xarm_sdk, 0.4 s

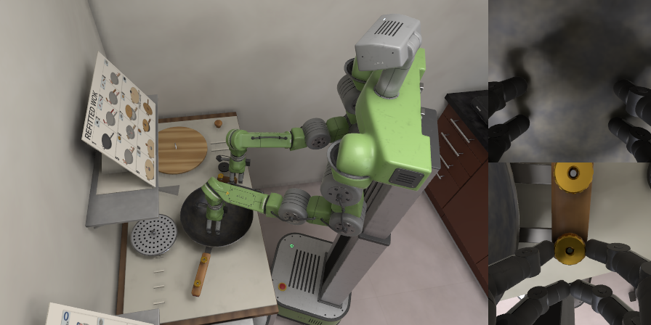R 461 -34 102, 0 1 -100, 17 -98 -1, 21, tips 18 -18 147, 18 19 147, -18 7 144, -18 -7 143. L 489 166 31, 0 0 -100, 13 -99 0, 70, tips 18 43 147, 18 -43 147, -18 -43 147, -18 43 146. Base. Camera 200 825 1327, 16 -61 -78, -96 -29 2
right.set_servo_cartesian([461.0, -34.4, 101.7, -179.7, -0.2, 10.0])
right.set_gripper_position(145)
right.move_thumb(18.5, -18.2, 146.6)
right.move_index(18.4, 19.3, 147.1)
right.move_middle(-18.4, 7.2, 143.6)
right.move_ring(-18.4, -7.4, 143.4)
left.set_servo_cartesian([489.0, 166.4, 30.6, -179.9, -0.2, 7.2])
left.set_gripper_position(471)
left.move_thumb(18.3, 43.2, 146.8)
left.move_index(18.4, -42.7, 146.6)
left.move_middle(-18.4, -43.3, 146.6)
left.move_ring(-18.4, 43.1, 146.5)
base.move(0.0, 0.0, 0.0)

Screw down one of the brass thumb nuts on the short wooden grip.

right.set_servo_cartesian([464.8, -40.8, 100.6, -179.8, -0.3, 32.6])
right.set_gripper_position(209)
right.move_thumb(18.5, -23.6, 146.7)
right.move_index(18.4, 23.2, 147.0)
right.move_middle(-18.4, 19.2, 145.6)
right.move_ring(-18.4, -18.4, 145.4)
left.set_servo_cartesian([485.9, 166.6, 17.9, -179.8, -0.1, 7.4])
left.set_gripper_position(475)
left.move_thumb(18.3, 43.1, 146.8)
left.move_index(18.4, -43.6, 146.8)
left.move_middle(-18.4, -45.3, 147.6)
left.move_ring(-18.4, 48.4, 148.4)
base.move(0.0, -0.1, 0.0)
